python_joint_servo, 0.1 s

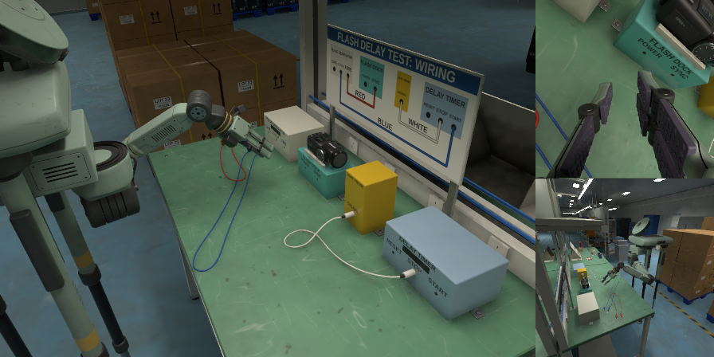R joints -98 71 67 130 105 77 -59, 674 209 123, 69 -10 -72, 38 -80 47, 27. Torso joints 612. Base. Camera 292 -836 720, 30 79 -53, 92 -39 -7
arm.servo_j([-1.711, 1.240, 1.176, 2.260, 1.830, 1.349, -1.038])
arm.gripper.move(0.027)
torso.move(0.612)
base.move(0.000, 0.000, 0.000)

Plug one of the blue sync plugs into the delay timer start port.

arm.servo_j([-1.657, 1.344, 1.169, 2.133, 1.802, 1.438, -1.061])
